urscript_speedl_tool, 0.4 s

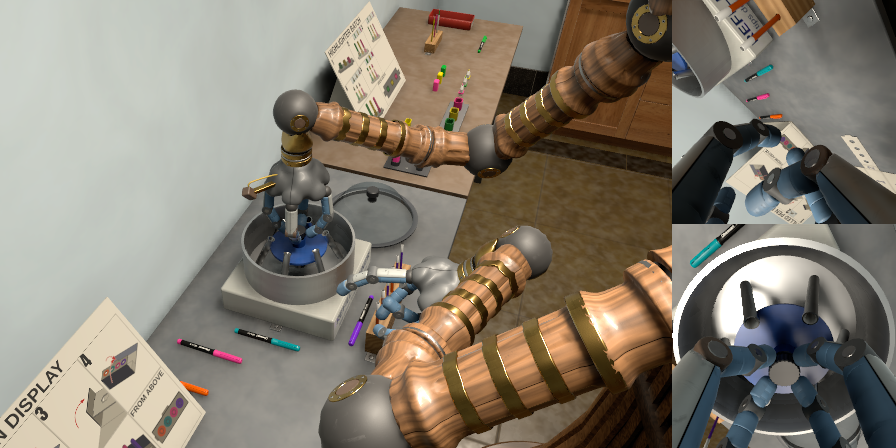R -63 854 981, 0 100 1, 16 -1 99, 31, tips 0 -25 179, 25 1 179, 0 25 179, -25 0 178. L 100 829 709, -69 71 12, 70 70 -12, 47, tips 0 -31 133, 17 0 179, 0 -97 179, -17 0 179. Base. Camera 1829, 1 65 76, 100 -2 0

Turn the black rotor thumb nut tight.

speedl(in_tool([0.001, -0.001, 0.000, -0.01, 0.00, -2.08]), a=5) # right
rq_move(206) # right
set_thumb([0.000, -0.006, 0.001]) # right
set_index([0.004, -0.001, -0.001]) # right
set_middle([0.000, 0.006, -0.001]) # right
set_ring([-0.007, 0.000, 0.001]) # right
speedl(in_tool([0.000, 0.000, 0.000, 0.00, 0.00, 0.00]), a=5) # left
rq_move(194) # left
set_thumb([0.000, 0.000, 0.000]) # left
set_index([0.000, 0.000, 0.000]) # left
set_middle([0.000, 0.000, 0.000]) # left
set_ring([0.000, 0.000, 0.000]) # left
set_base([0.000, 0.000, 0.000])
